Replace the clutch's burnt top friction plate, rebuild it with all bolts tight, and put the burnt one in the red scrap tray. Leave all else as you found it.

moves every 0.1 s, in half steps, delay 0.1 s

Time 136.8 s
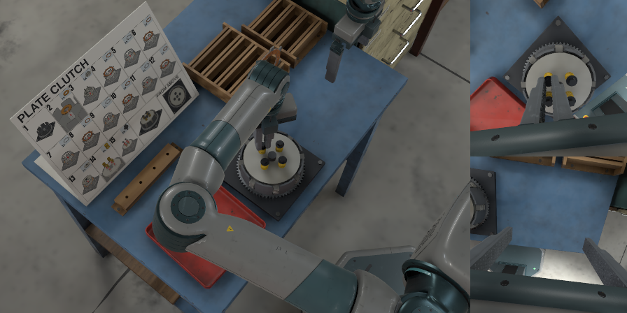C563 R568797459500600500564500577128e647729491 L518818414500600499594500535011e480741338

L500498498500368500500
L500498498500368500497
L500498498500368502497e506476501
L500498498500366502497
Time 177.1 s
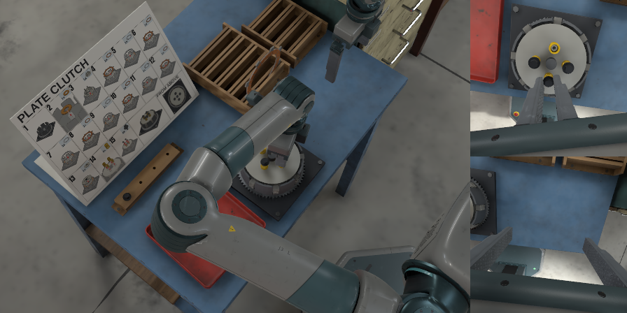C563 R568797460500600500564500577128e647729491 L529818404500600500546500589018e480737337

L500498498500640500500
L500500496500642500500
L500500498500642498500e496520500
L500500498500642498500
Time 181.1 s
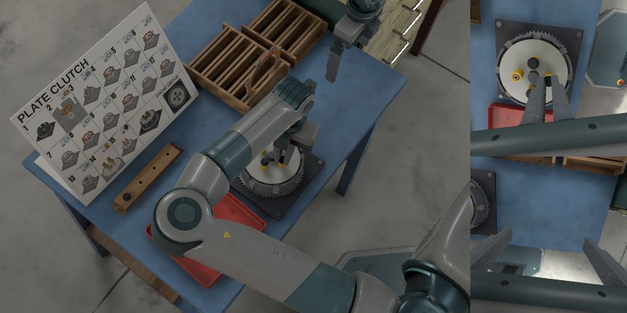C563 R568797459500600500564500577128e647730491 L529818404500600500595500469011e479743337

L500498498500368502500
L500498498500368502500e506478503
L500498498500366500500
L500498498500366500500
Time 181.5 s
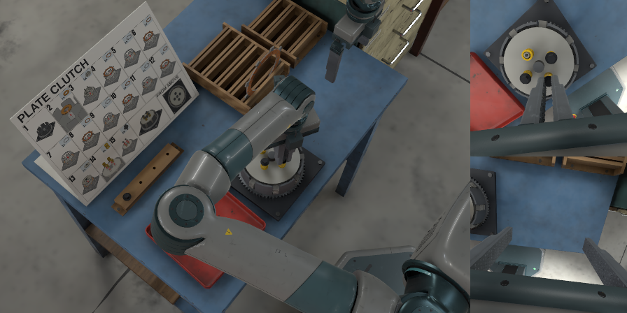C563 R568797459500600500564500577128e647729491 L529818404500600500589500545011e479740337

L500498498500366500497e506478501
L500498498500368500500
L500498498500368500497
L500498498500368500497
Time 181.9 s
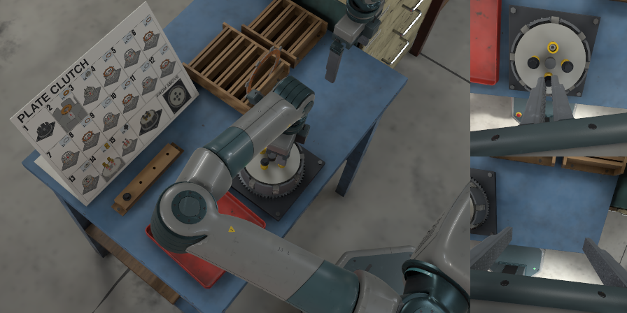C563 R568797459500600500564500577128e647729491 L529818404501600500531500595011e480736336

L500498498500374502500
L500498498500410502497
L500498498500452500500
L500498498500484500500
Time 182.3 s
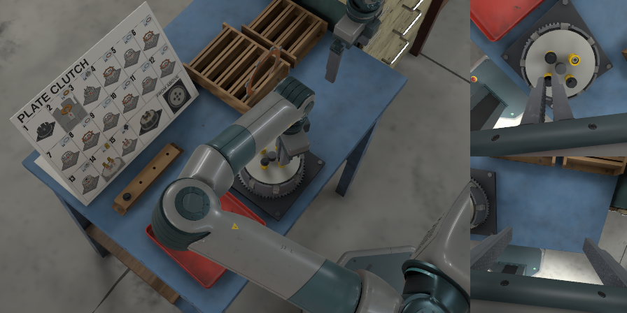C563 R568797459500600500564500577128e647729491 L529818404500600500460500592011e481733337

hold
hold
L500498498500514500510
L500498498500534500507e500504502
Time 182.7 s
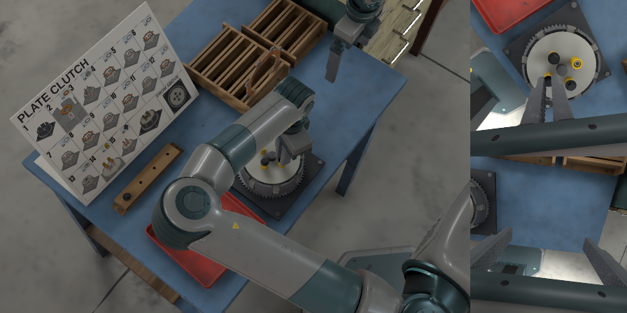C563 R568797459500600500564500577128e647729491 L529818404500600500454500589011e481732337

L500498496500570500500
L500500496500604500500
L500500496500628500500
L500500498500638500500e494524501
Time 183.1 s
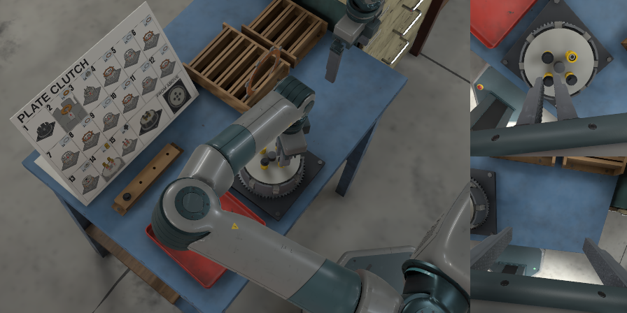C563 R568797460500600500564500577128e647729491 L529818404500600500486500599018e481734337

L500498498500640500500
L500498498500642500500
L500498496500642500500
L500498498500642498500
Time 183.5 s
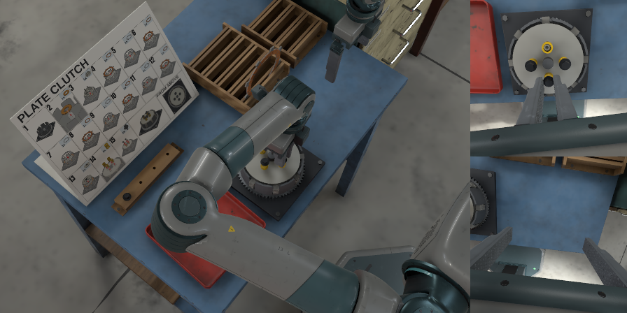C563 R568797460500600500564500577128e647730491 L529818404500600499563500578018e480737337

L500498498500640498500e494522499
L500500498500640498500
L500498498502640500500
L500500496502640500500
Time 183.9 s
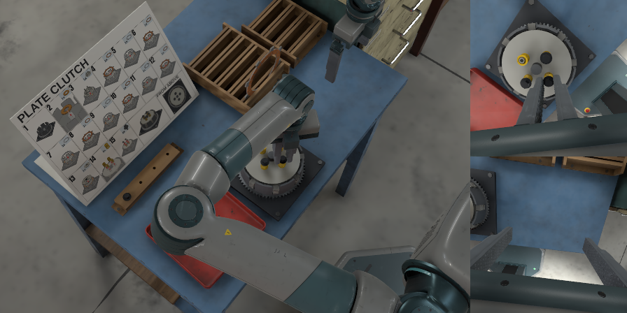C563 R568796460500600500564500577128e647729491 L529818404500600499600500506018e479741337

L500498496502640500500e496516498
L500498496500640500500
L500498498500642500500
L500498498500642500500
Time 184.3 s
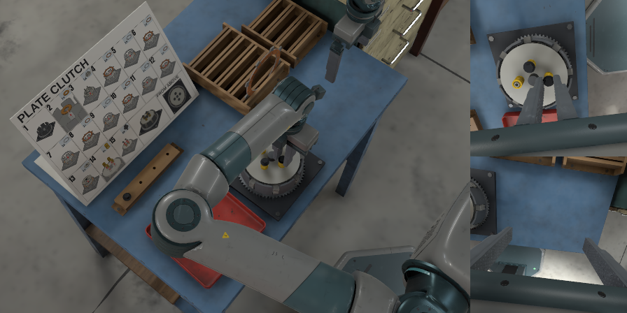C563 R568797459500600500564500577128e647729491 L529818404500600500572500430018e478744336

L500500498500640500500
L500498498500640500500e498518502
L500498498500640500500
L500498498500640500500
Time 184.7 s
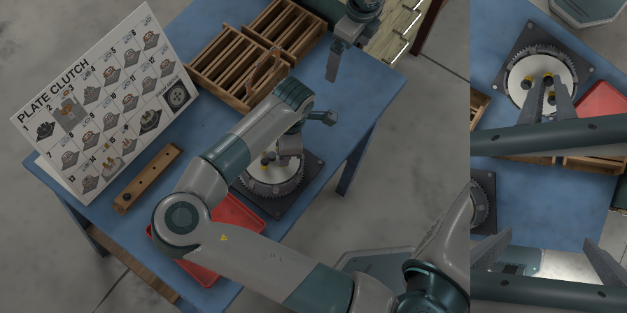C563 R568797460500600500564500577128e647729491 L529818404500600500497500400018e478748337

L500500498500640500500e500512502
L500498498500642500500
L500498498500642500500
L502498498500636500500
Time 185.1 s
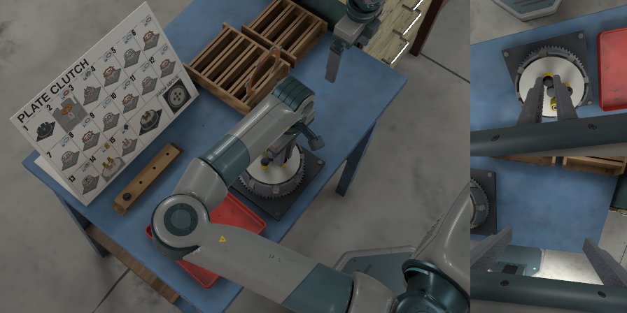C563 R568797460500600500564500577128e647730491 L529818404500600500424500435018e478750337

L500500498500608500500
L500500496500574500500
L500498496502538500500
L500498496502514500491
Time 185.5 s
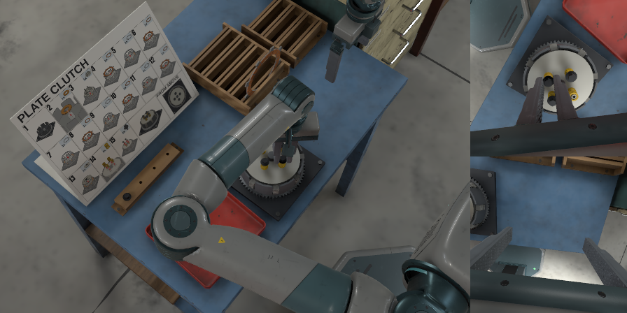C563 R568797460500600500564500577128e647729491 L529818404500600500400500497018e478752337

L500498498500490500500
L500498498500470500500
L500498498500434500497e502492502
L500498498500400500497
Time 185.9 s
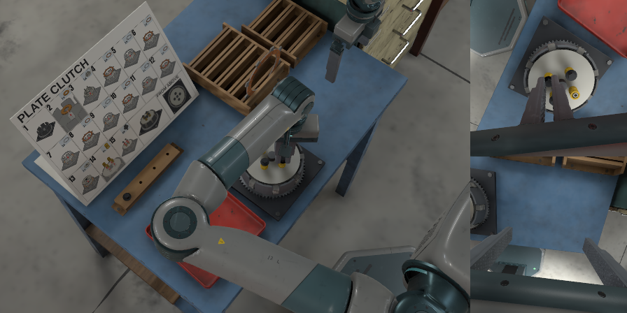C563 R568796459500600500564500577128e647729491 L529818404500600500400500498011e477753337

L500498498500376500497
L500498498500368500497e502486500
L500498498500368502497
L500498498500368500497
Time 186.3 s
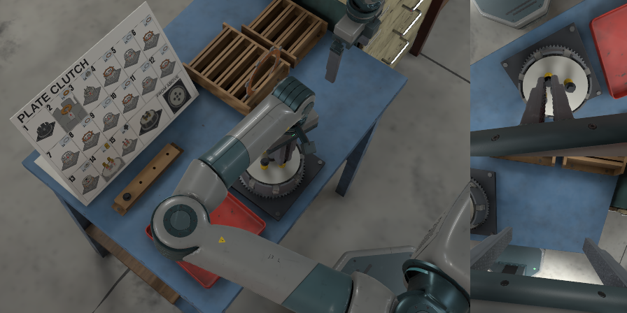C563 R568797459500600500564500577128e647729491 L529818404500600500421500438011e478750337

L500498498500368500497
L498498498500366500497e502488500
L500498498500366500497
L500498498500366500497
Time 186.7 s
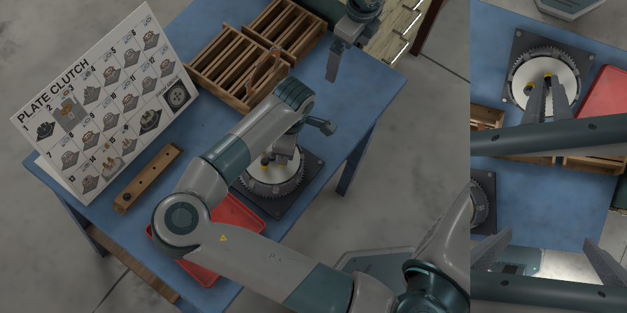C563 R568797459500600500564500577128e647729491 L529818404500600500488500401011e478748337

L500498498500368500497e502482498
L498498498500368500497
L500498498500368500500
L500498496500366502497
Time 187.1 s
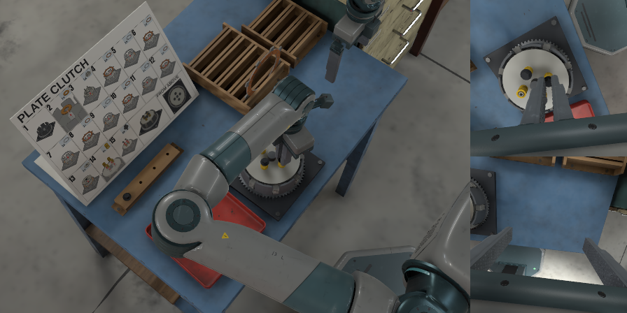C563 R568797459500600500564500577128e647730491 L529818404500600500561500421011e478745337

L500498496500366502500
L500498496500366500497e504482500
L500498496500366500500
L500498496500368500497
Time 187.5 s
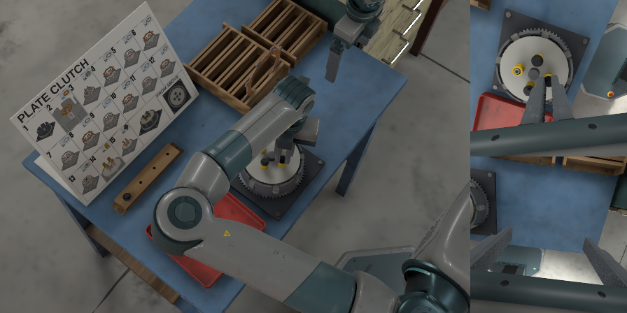C563 R568797460500600500564500577128e647729491 L529818404500600500599500488011e479742337

L500498496500368500497
L500498496500368500497
L500498496500366500500e506478501
L500498498500366500497
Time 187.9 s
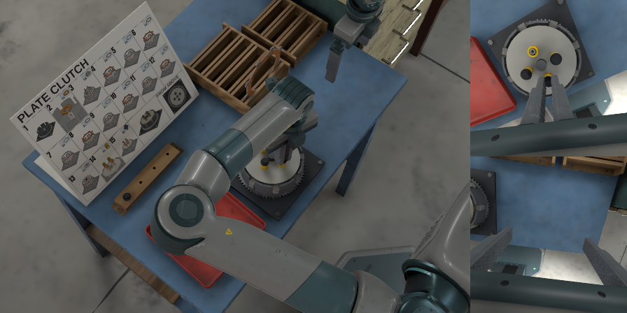C563 R568797460500600500564500577128e647729491 L529818404500600500579500562011e479739336

L500498498500366500500
L500498498500368500500
L500498498500368500500
L500498498500374500500e508478503
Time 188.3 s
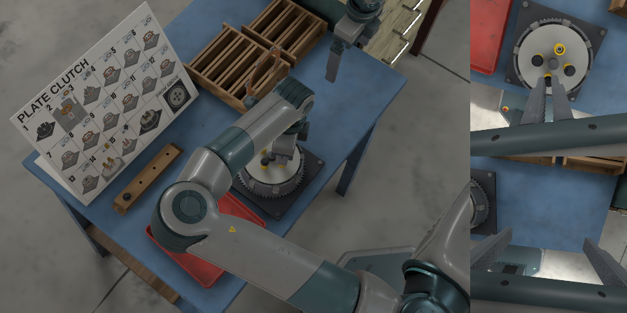C563 R568797459500600500564500577128e647729491 L529818404500600500511500599011e480735336

L500498498500410500500
L500498498500452500500
hold
hold
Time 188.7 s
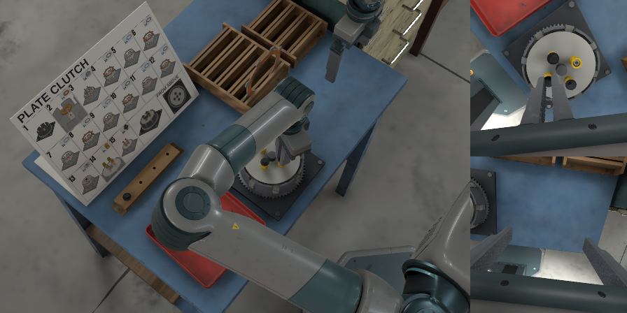C563 R568797459500600500564500577128e647729491 L529818404500600500457500590011e481732336

hold
L500498498500514500510
L500498498500534500507
L500498498500570500500
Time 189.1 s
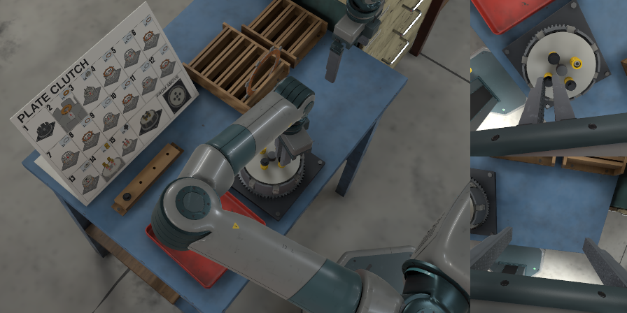C563 R568797459500600500564500577128e647729491 L529818404500600500455500589021e481732336

L500500496500604500500
L500500496500628500500e494524501
L500500496500638500500
L500498498500640500500
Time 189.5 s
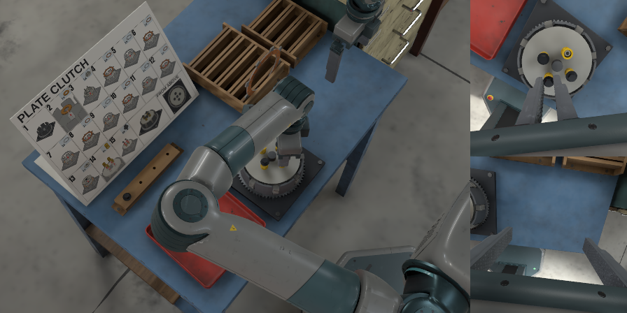C563 R568797460500600500564500577128e647729491 L529818404500600500506500600018e480735336

L500498498500642500500
L500498498500642500500
L500498498502640500500e496518500
L500498498502640500500
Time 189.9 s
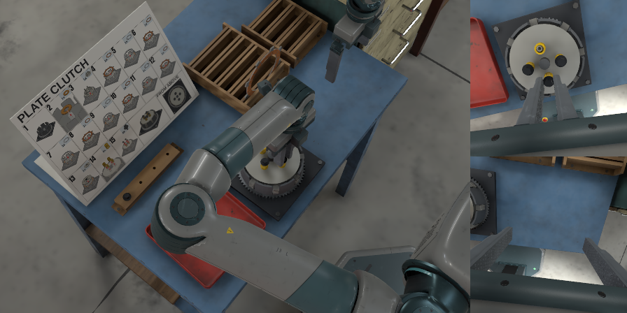C563 R568797460500600500564500577128e647729491 L529818404500600499571500571018e479739337

L500498496500640500500
L500498496500640500500
L500500498500640500500
L500500498500640500500e496518500
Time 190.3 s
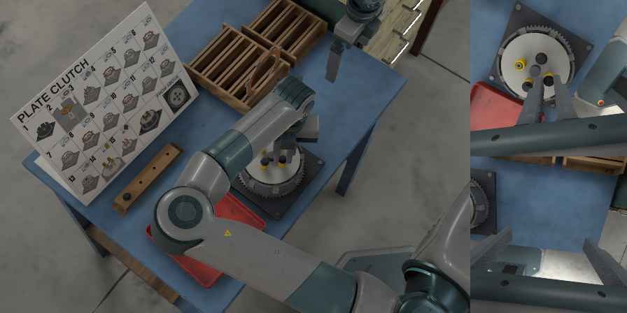C563 R568797459500600500564500577128e647729491 L529818404500600500599500485018e479742337

L500500498500642500500
L502498498500642500500
L502498498500642500500
L500498496500640500500
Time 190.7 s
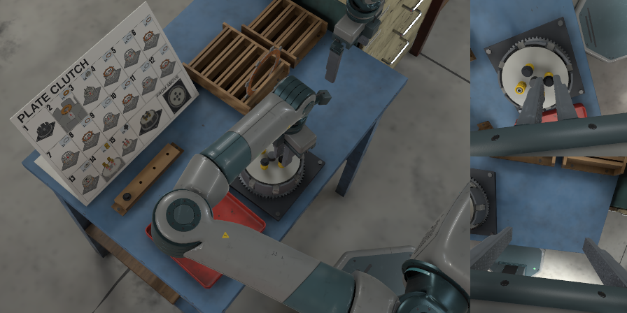C563 R568797460500600500564500577128e647730491 L529818404500600500555500417018e478745337

L500498496500640500500e498514500
L500498498500640500500
L500500498500640500500
L500498498500640500500
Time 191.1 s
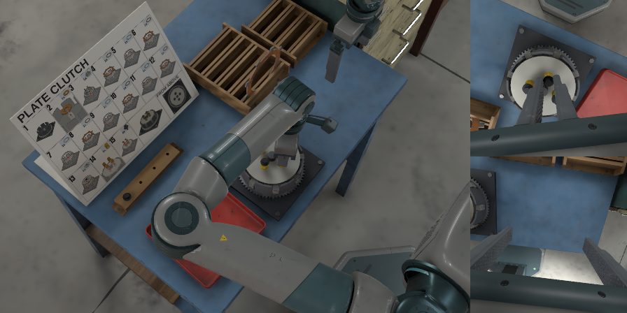C563 R568797459500600500564500577128e647730491 L529818404500600500476500403018e478748337

L500498498500640500500
L500498498500642500500e500510502
L500500498500636500500
L500498498500608500500
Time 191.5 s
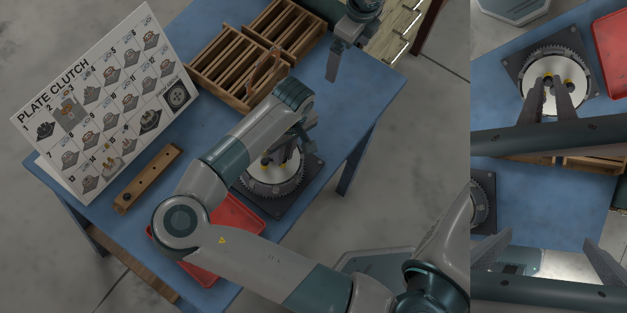C563 R568797460500600500564500577128e647730491 L529818404500600500412500452018e478751337

L500498496500574500500
L500498496500540500500
L500500496500514500482
L502498498500490500500
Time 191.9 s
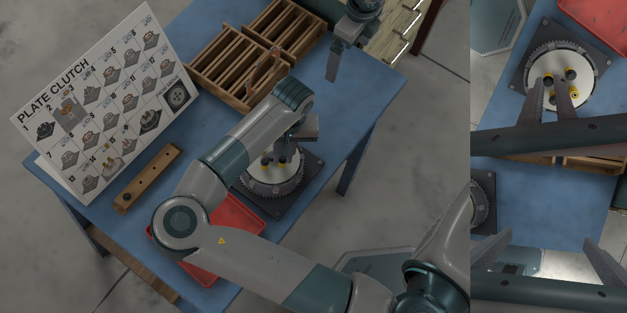C563 R568797460500600500564500577128e647730491 L529818404500600500400500503018e477752337

L500498498500468500500
L500498498500432502500
L500498498500400502500
L500498498500376502500
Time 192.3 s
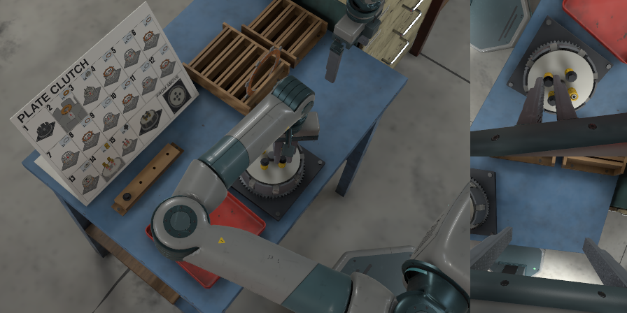C563 R568797460500600500564500577128e647730491 L529818404500600500401500488011e478752337

L500498498500368500500e500486498
L500498498502364500500
L500498498500364500500
L500498498500364500500
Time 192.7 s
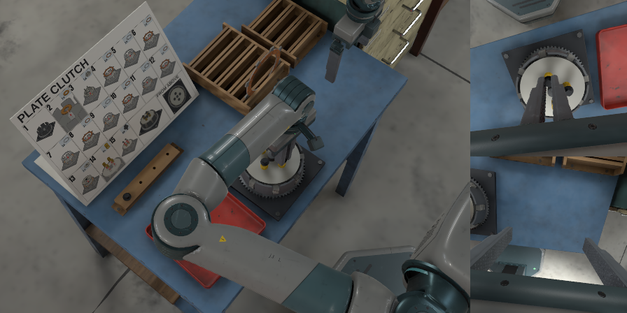C563 R568796459500600500564500577128e647729491 L529818404500600500436500423011e478749337

L500498498500364500500e502486500
L500498498500364500500
L500498498500364500500
L500498498500364500500
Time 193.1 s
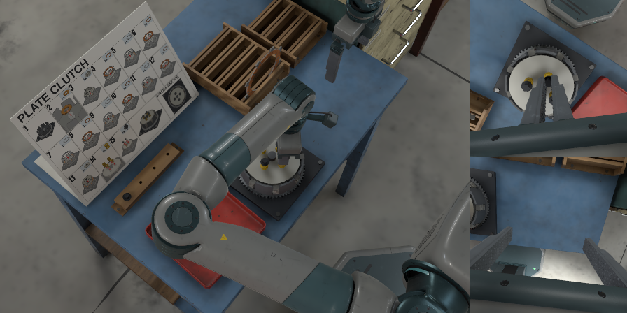C563 R568797459500600500564500577128e647729491 L529818404500600500511500401011e478747337

L500498498500364502500e502484500
L500498498500364502500
L500498498500364500500
L500498498500364500500e502482498
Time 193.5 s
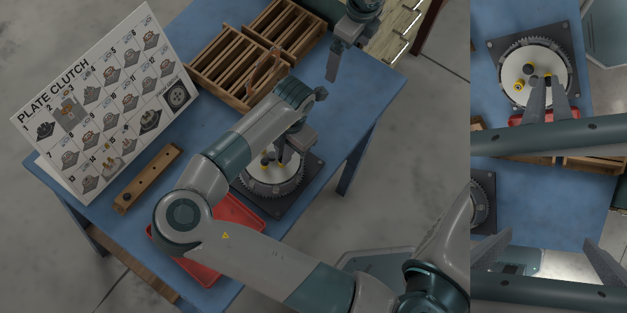C563 R568797459500600500564500577128e647729491 L529818404500600500579500439011e479744337

L500498498500364500500
L500498498500364500500
L500498496500364500500
L500496496500364500500e504480499
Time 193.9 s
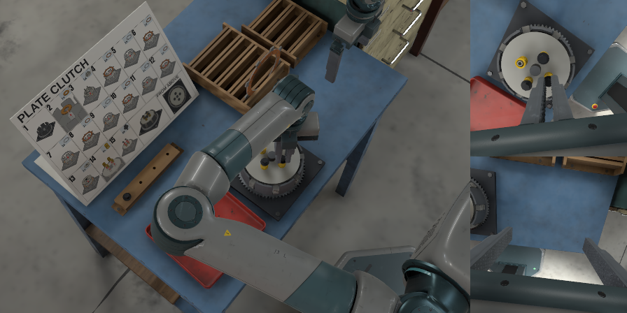C563 R568797459500600500564500577128e647729491 L529818404500600500599500514011e479741337

L500496498500364502500
L500494498500364502500
L500494498500372502500
L500494498500410500500
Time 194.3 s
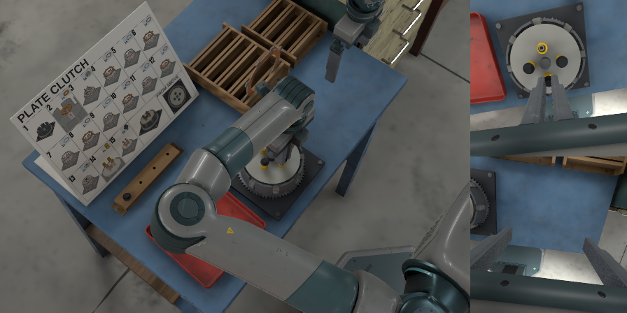C563 R568797460500600500564500577128e647729491 L529818404500600500558500581011e480738336

L500498496500452500500
hold
hold
hold
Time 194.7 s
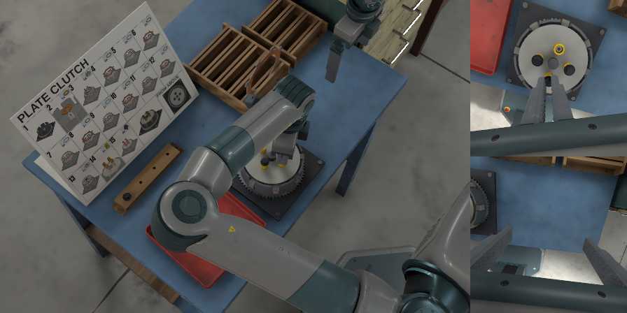C563 R568797460500600500564500577128e647729491 L529817404500600500522500598011e480736336

L500484498e502488498
L496470498500502500500
L478456497500510500500
L450454494500520500500
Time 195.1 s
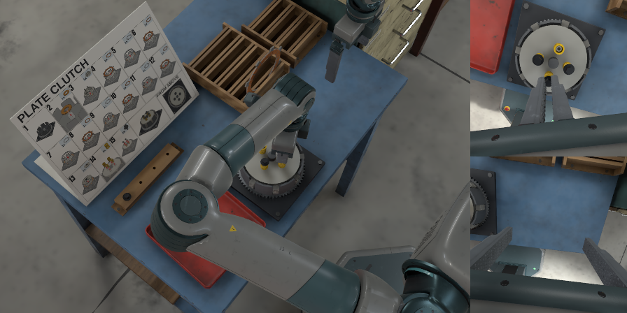C563 R568797460500600500564500577128e647729491 L529814404500600500522500597011e480734336

L410462491500534500500
L376474489500546500500
L352488488500554500500
L344500487500556500500
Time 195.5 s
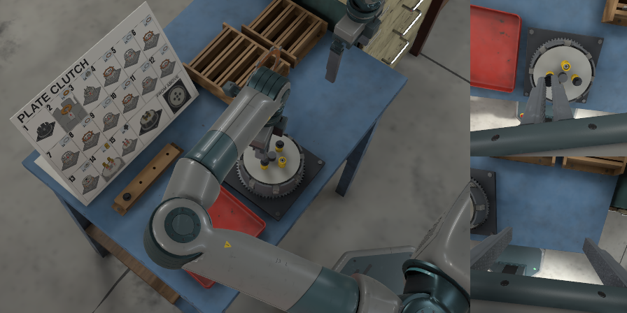C563 R568797459500600500564500577128e647729491 L513808403500600500542500591011e478733328

L344510487502558500500
L344516487502558502500
L346524487502558502500
L346530487502558502500e490532481
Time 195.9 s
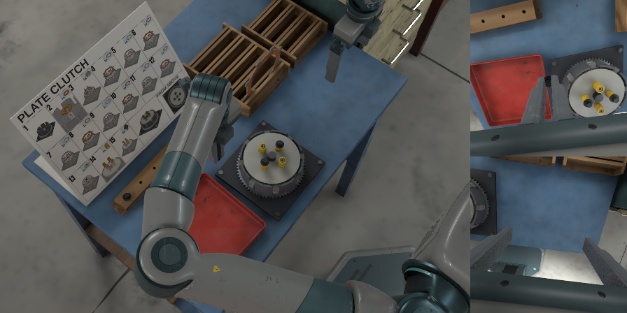C563 R568797459500600500564500577128e647729491 L487810401501600500570499572011e473740318

L348538487500558502500
L350544488502558502500
L356556488501556504500
L366566490501550504500
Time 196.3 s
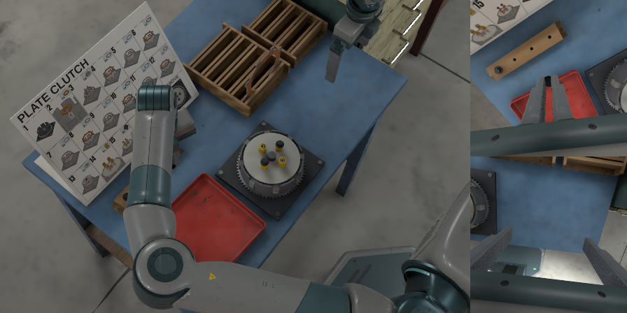C563 R568797459500600500564500577128e647730491 L461817399502600500590499544011e472746315

L396576491501540504500
L430574495501528504500
L464558498
L486534500500506502500
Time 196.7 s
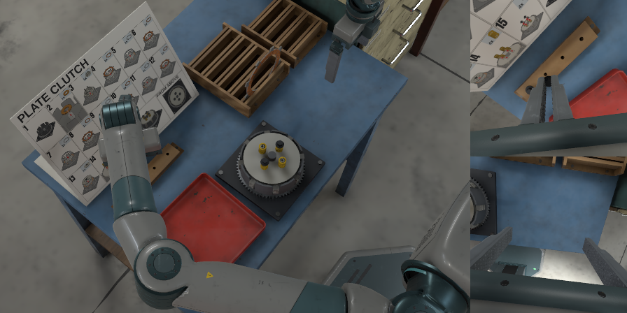C563 R568797459500600500564500577128e647730491 L444830398501600500597499523011e471754317

L498512500
hold
hold
hold
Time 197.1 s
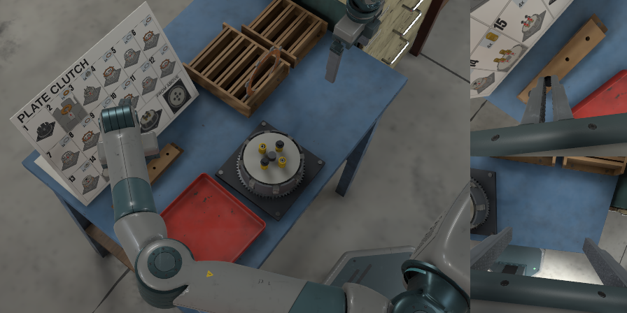C563 R568797459500600500564500577128e647729491 L443833398500600500598500522011e471757318

hold
hold
hold
L504498500
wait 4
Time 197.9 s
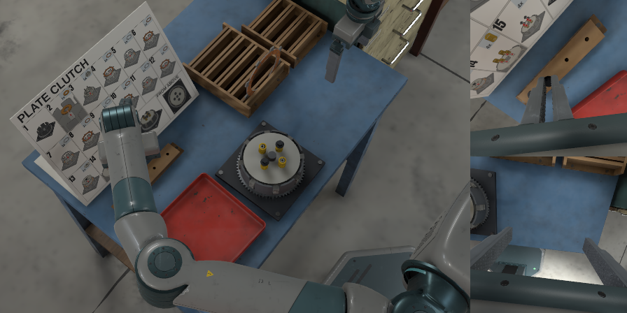C563 R568797459500600500564500577128e647730491 L443833398500600500598500522011e471757318

L500500496
hold
L500504496
L500506498
L502510498
L502510498
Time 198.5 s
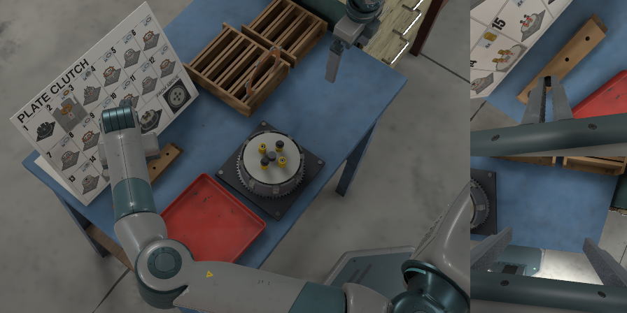C563 R568797459500600500564500577128e647730491 L443833398500600500598500522011e471757318

L502510498
L500510498
L500510498
L500512498
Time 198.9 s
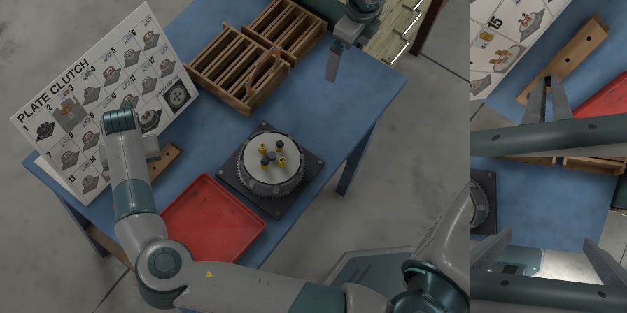C563 R568797459500600500564500577128e647730491 L443836398500600499598500522011e471758318

hold
L502506498
hold
L502500498
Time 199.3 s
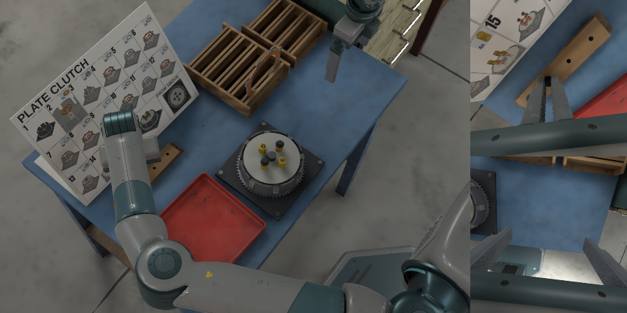C563 R568796459500600500564500577128e647730491 L443837398500600500598500522011e471759318

hold
hold
L502500498500500500510
L502500498500500500508
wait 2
